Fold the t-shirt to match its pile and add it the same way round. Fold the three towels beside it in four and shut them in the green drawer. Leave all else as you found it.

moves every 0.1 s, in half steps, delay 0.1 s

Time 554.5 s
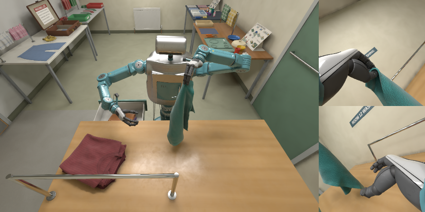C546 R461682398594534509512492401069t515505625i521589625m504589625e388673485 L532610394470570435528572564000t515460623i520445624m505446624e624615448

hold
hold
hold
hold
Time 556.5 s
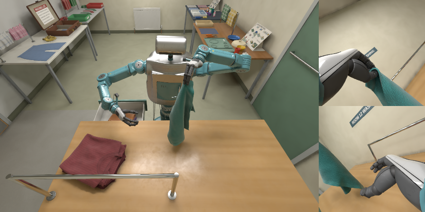C546 R461682398594534509512492401069t515505625i521589625m504589625e388673485 L532610394470570435528572564000t515460623i520445624m505446624e624615448

hold
hold
hold
hold
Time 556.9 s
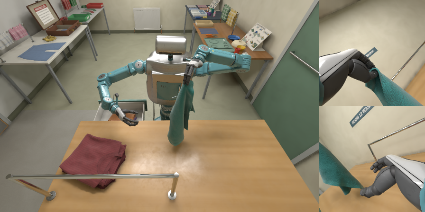C546 R461682398594534509512492401069t515505625i521589625m504589625e388673485 L532610394470570435528572564000t515460623i520445624m505446624e624615448

hold
hold
hold
hold
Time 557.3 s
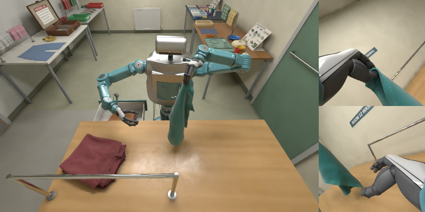C546 R461682398594534509512492401069t515505625i521589625m504589625e388673485 L532610394470570435528572564000t515460623i520445624m505446624e624615448

hold
hold
hold
hold
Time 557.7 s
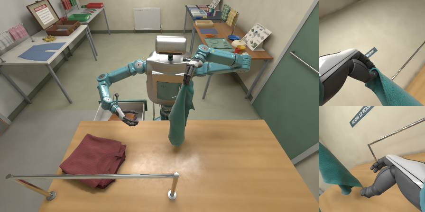C546 R461682398594534509512492401069t515505625i521589625m504589625e388673485 L532610394470570435528572564000t515460623i520445624m505446624e624615448

hold
hold
hold
hold
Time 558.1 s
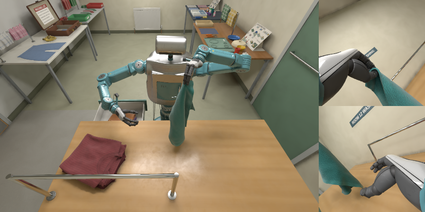C546 R461682398594534509512492401069t515505625i521589625m504589625e388673485 L532610394470570435528572564000t515460623i520445624m505446624e624615448

hold
hold
hold
hold
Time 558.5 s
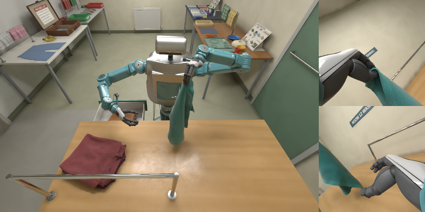C546 R461682398594534509512492401069t515505625i521589625m504589625e388673485 L532610394470570435528572564000t515460623i520445624m505446624e624615448

hold
hold
hold
hold
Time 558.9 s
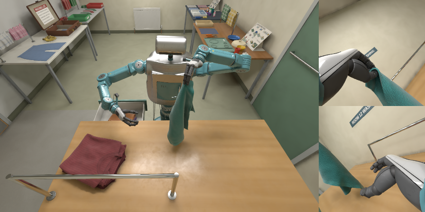C546 R461682398594534509512492401069t515505625i521589625m504589625e388673485 L532610394470570435528572564000t515460623i520445624m505446624e624615448

hold
hold
hold
hold
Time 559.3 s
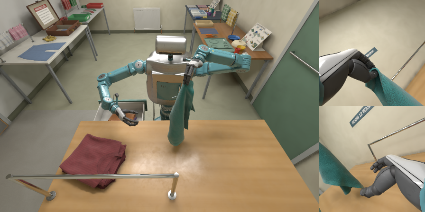C546 R461682398594534509512492401069t515505625i521589625m504589625e388673485 L532610394470570435528572564000t515460623i520445624m505446624e624615448

hold
hold
hold
R502500500502500500500 L498500502500504500500
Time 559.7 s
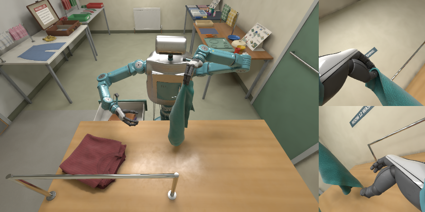C546 R461682398594534509512492401069t515505625i521589625m504589625e388673485 L532610394470570435528572564000t515460623i520445624m505446624e624615448

L498500504500510498500
R502498500 L500500504500514498500
R502498500500500498500 L501498506500516500500
R502498500502500496500 L499498508502520500500
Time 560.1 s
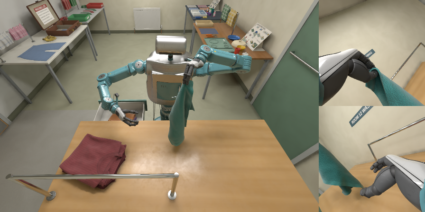C546 R461682397594534509512493401069t515505625i521589625m504589625e388673485 L532610395465570438535571561000t515460623i520445624m505446624e626618448

R502498498t500499500i500499500 L497498508502522498500
R502498498502502498500i499500500 L499500508502524498500
R502498500 L499500508502524498500
R504498500500500498500 L499500508502522498500
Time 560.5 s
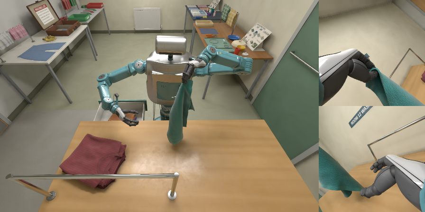C546 R462682397594532508511494401069t515505625i521589625m504589625e389673485 L531610396457571445544570556000t515460623i520445624m505446624e629620449

R504498500500500498500t500500499m500499500 L499500506502522498500
R504498500502500498500t500502500i501497500 L499500506502524500500
R504496500502500498500t500501500i501500500 L499500508502524500500
R504496500 L499500508502522498500
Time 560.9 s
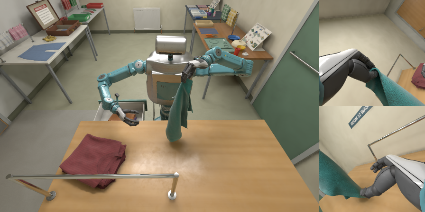C546 R463681397595530509511495401067t515506624i521588625m504589625e389673484 L530610399448573455555569547000t516460623i520445624m505446624e631625449

R502496498502500496500i500501500 L497498506502522498500
R504498498 L497498506502522500500
R504498500502502498500 L497500506502522498500e499508494
R504496500500502498500 L499498508502524498500
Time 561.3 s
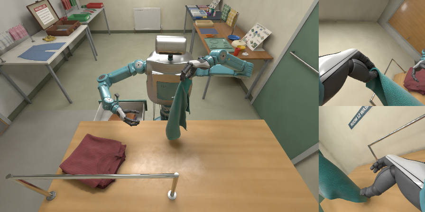C546 R463680397596528509511495401068t515505625i521589625m504588625e389674484 L529610400443574463562568539000t516460623i520445624m505446623e631627447

R504496500500502498500i500499500 L497500508502524498500
R504496498502500496500 L497502506500522498500
R504496498502500496500 L497500506500522498500
R506496499502502496500m500499500 L499500506500522498500
